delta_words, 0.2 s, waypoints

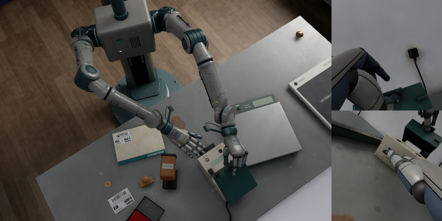R -12 1454 503, 35 93 -8, 73 -33 -60, 27, tips 56 104 74, 27 141 92, 5 151 96, -17 141 93, -39 120 81. L 146 1277 323, -13 66 -74, -45 62 64, 13, tips 15 -25 122, 15 -70 123, 7 -37 86, -9 -31 78, -18 -32 71. Camera 1452, -8 90 42, 100 9 0

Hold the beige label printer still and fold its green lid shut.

R left 2 down 5 away 3 tipaway 1 tipleft 1 close 2t500501500i500500500m498495506r500500500l500501500 L left 7 down 9 away 7 tipaway 2 cw 4 tipright 8 close 1t500500500i500500500m500500500r500500500l501500500
